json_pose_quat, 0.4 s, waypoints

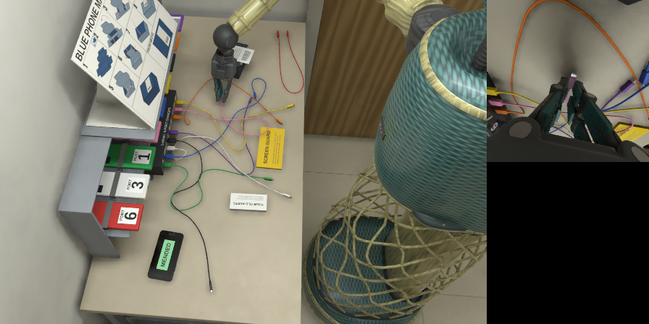R 656 -392 42, 7 30 -95, -98 19 -1, 11. Base. Camera 527 730 1396, 2 -52 -85, -100 -5 0
{"arm": {"position": [0.656, -0.392, 0.042], "rotation": [0.123, -0.628, 0.762, 0.097], "gripper": 0.011}, "base": [0.000, 0.000, 0.000]}

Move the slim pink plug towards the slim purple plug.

{"arm": {"position": [0.657, -0.395, 0.027], "rotation": [0.124, -0.620, 0.768, 0.097], "gripper": 0.000}, "base": [0.000, 0.000, 0.001]}
